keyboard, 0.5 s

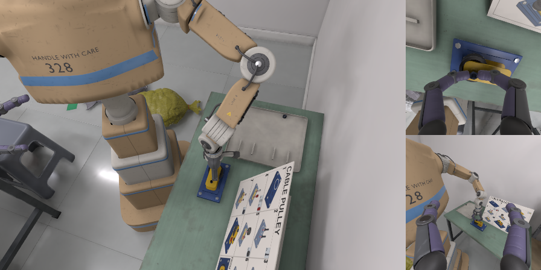R -449 470 352, 94 7 32, 32 0 -95, 126, tips 0 -74 146, 0 74 147. L -27 940 438, 0 100 0, -4 0 -100, 11, tips 0 15 130, 0 -13 131. Base. Camera 993, -7 84 53, 100 8 0

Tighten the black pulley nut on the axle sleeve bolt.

L> e58 x11
